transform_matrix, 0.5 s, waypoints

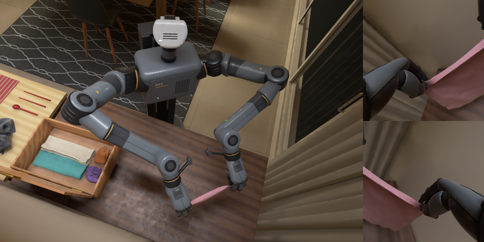R 650 -113 1116, 25 2 -97, 97 8 25, 0, tips 16 44 121, 24 58 125, 6 56 125, -13 51 121. L 626 111 1114, 24 2 -97, -97 -8 -24, 0, tips 18 -44 121, 25 -61 125, 6 -58 124, -13 -53 121. Base. Camera 721 -223 2074, -41 21 -89, 31 95 8
right matrix: -0.084 0.965 0.247 0.650 0.996 0.082 0.020 -0.113 -0.001 0.248 -0.969 1.116; gripper: 0.000; thumb: 0.016 0.044 0.121; index: 0.024 0.058 0.125; middle: 0.006 0.056 0.125; ring: -0.013 0.051 0.121
left matrix: 0.079 -0.968 0.237 0.626 -0.997 -0.076 0.023 0.111 -0.004 -0.238 -0.971 1.114; gripper: 0.000; thumb: 0.018 -0.044 0.121; index: 0.025 -0.061 0.125; middle: 0.006 -0.058 0.124; ring: -0.013 -0.053 0.121
base: 0.000 0.000 0.000

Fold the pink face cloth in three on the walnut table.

right matrix: 0.008 0.968 0.249 0.645 1.000 -0.008 0.000 -0.134 0.002 0.249 -0.968 1.118; thumb: 0.021 0.068 0.109; index: 0.023 0.038 0.116; middle: 0.006 0.046 0.120; ring: -0.013 0.050 0.121
left matrix: -0.007 -0.970 0.244 0.641 -1.000 0.007 -0.002 0.093 0.001 -0.244 -0.970 1.115; thumb: 0.020 -0.065 0.110; index: 0.023 -0.041 0.117; middle: 0.006 -0.050 0.121
